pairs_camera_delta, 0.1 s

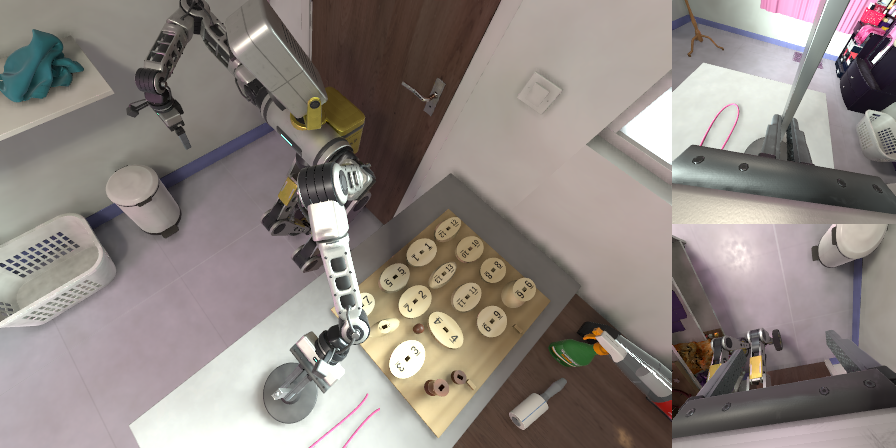R -526 -299 1080, -8 45 89, -66 -69 30, 110. L -104 358 698, -68 72 14, -67 -68 29, 10. Base. Camera 1827, 8 -45 -89

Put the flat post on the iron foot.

R: position x=+0 y=+0 z=+0 | L: position x=-1 y=+5 z=+11 rotation rx=-0.1 ry=-0.1 rz=+0.0 grip=-10 | base forward=+0 left=+0 turn_left=+0.0
